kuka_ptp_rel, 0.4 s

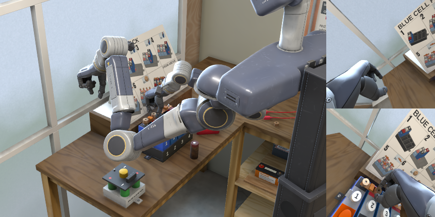R joints -12 45 -37 75 7 -80 32, 553 83 146, 0 0 -100, 96 28 0, 7, tips 16 31 124, 15 62 126, 7 44 70, -10 42 62, -21 40 56. L joints 45 63 -38 96 33 -105 24, 547 334 324, 0 0 -100, -97 -26 0, 14, tips 15 -26 125, 15 -67 125, 6 -44 74, -10 -40 66, -22 -39 59. Torso joints 632. Base. Camera -666 954 1085, 68 -51 -52, -60 -80 1

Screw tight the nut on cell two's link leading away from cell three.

R: PTP_REL {A1 0.04, A2 0.00, A3 0.02, A4 -0.04, A5 0.04, A6 0.05, A7 -0.05}
R: GRIP(9.9)
R: SET_thumb({thumb_x -12.4, thumb_y 1.2, thumb_z 0.1})
R: SET_index({index_x 11.9, index_y -1.6, index_z 0.0})
L: PTP_REL {A1 -0.07, A2 0.03, A3 -0.03, A4 -0.06, A5 -0.03, A6 0.02, A7 0.03}
